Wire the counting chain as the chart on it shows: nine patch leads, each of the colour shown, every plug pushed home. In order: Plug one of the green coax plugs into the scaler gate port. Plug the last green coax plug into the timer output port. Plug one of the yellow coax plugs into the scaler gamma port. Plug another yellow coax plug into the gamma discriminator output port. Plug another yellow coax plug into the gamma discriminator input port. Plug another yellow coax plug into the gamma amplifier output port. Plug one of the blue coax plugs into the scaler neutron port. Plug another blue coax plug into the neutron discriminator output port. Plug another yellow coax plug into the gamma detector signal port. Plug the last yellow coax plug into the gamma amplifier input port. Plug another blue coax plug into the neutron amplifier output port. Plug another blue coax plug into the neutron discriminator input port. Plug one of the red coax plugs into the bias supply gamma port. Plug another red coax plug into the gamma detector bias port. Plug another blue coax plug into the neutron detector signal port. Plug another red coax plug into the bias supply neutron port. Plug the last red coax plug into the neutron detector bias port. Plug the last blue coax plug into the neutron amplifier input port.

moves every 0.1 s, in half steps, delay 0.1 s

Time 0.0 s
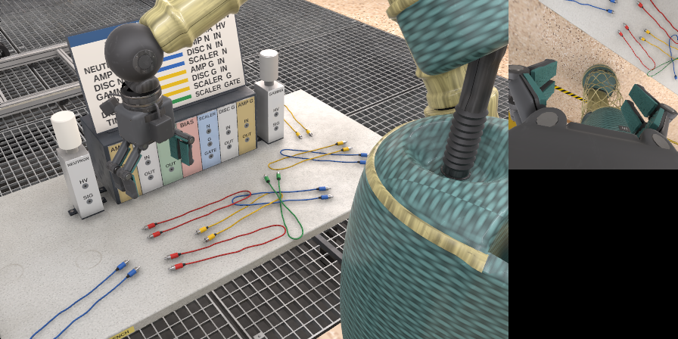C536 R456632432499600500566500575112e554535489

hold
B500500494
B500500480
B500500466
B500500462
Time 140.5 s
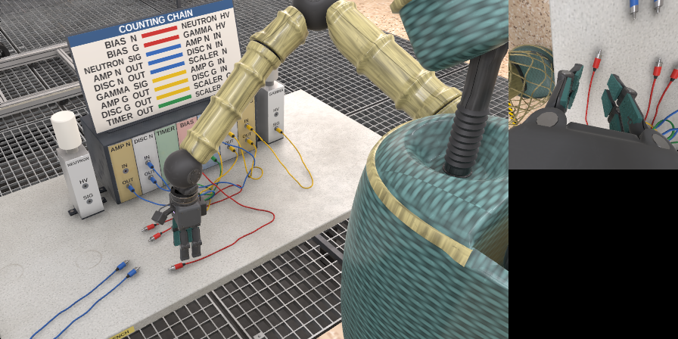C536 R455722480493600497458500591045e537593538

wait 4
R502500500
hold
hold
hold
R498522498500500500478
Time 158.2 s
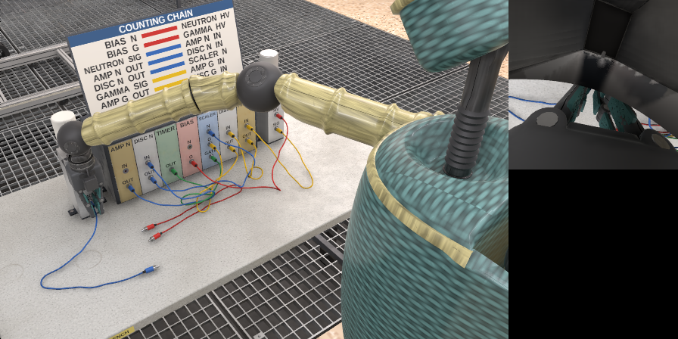C536 R386723519497600506582499557012e504632515

R500498502
hold
R500498502
hold
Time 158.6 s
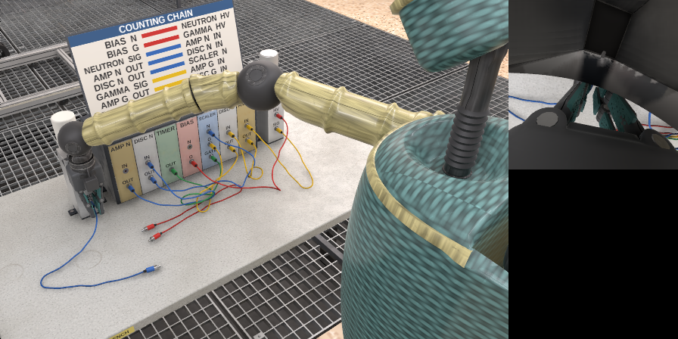C536 R386723519496600506582500557012e504631515

hold
hold
R500498502500500500510
R500498502500500500509
hold
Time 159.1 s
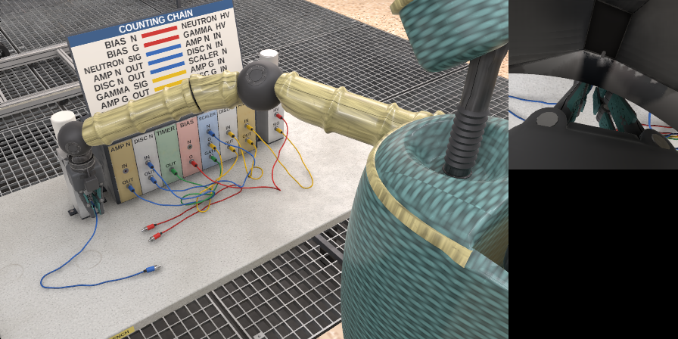C536 R386723520496600506582500557013e504632515

hold
R505494495500500500506
R510484489
R522468483500488502500
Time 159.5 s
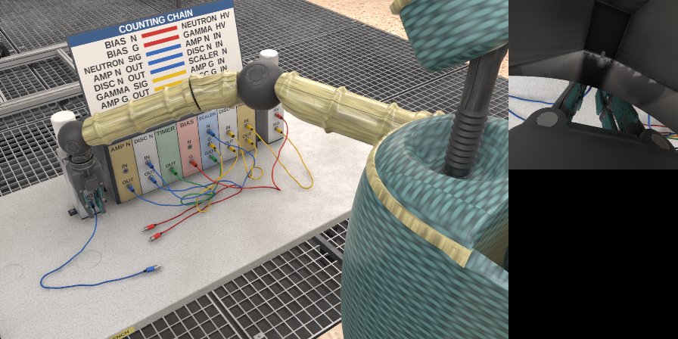C536 R387723519496600506582500557022e504631515

R541452477500466502500e535440543
R558448476500444500518e549438555
R565458479500426500500e556448562
R567472483500416500500e558464564
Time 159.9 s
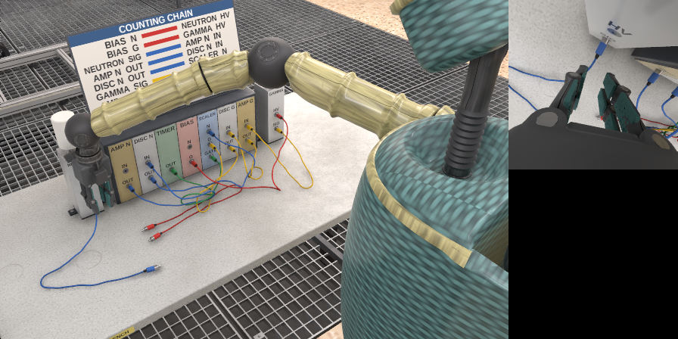C536 R395714515494600505566500575039e512619523

R568484489500414498500e556480562
R568494491498412498500e552492560
R568498493498412498500e553500558
R569504495498414498500e553506556
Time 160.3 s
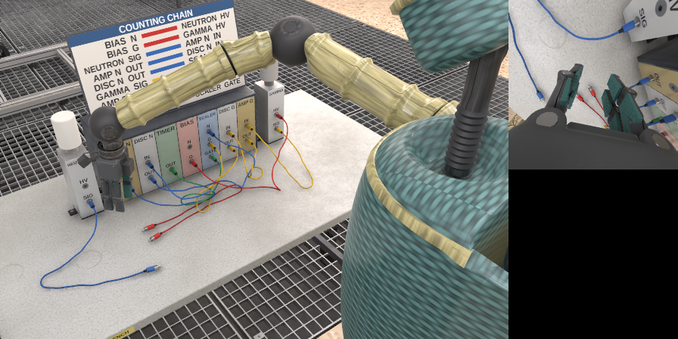C536 R409710511492600502507499600045e525613536

R569510495498416498500e551514553
R567514497500422500500e548514549
R567520499500432500500e543514542
R559524500498450498500e538516535
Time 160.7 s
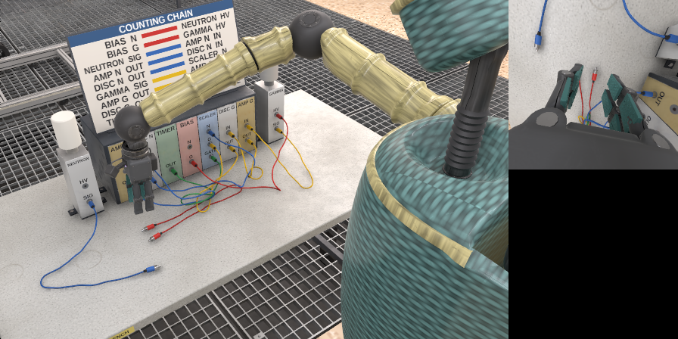C536 R424711510493600497447498585045e536614548

R544526500498470498500e525514524
R529524498500486498500e514510514
R512516500
R504510499
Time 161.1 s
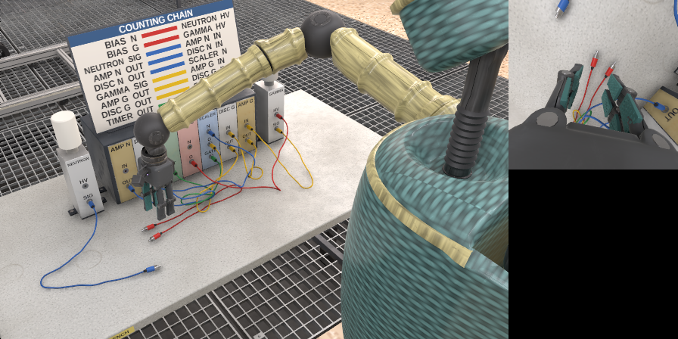C536 R434717510494600495427499568045e542617553

hold
hold
hold
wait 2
R500508500500500500478
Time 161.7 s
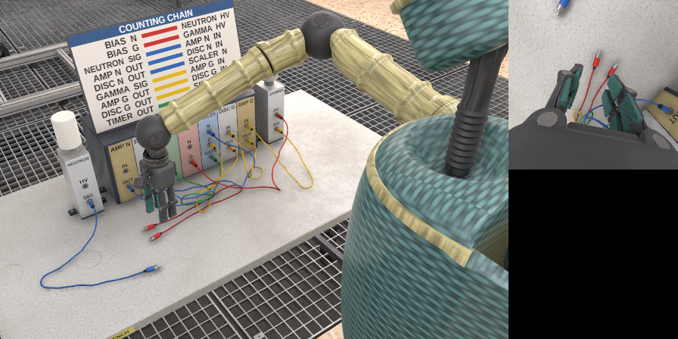C536 R435718510495600495427499568045e542617554

R500518500
R500530498500502500500
R498540498
R498546498500502500500e492530501
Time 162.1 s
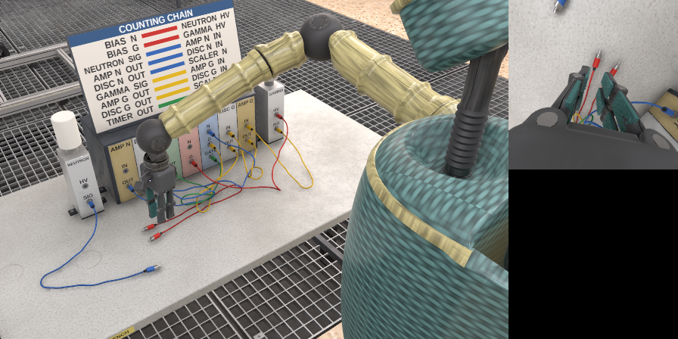C536 R435722510495600495427499568023e541619553

R500548500
R500544502500502500500
R500536500
R500524498
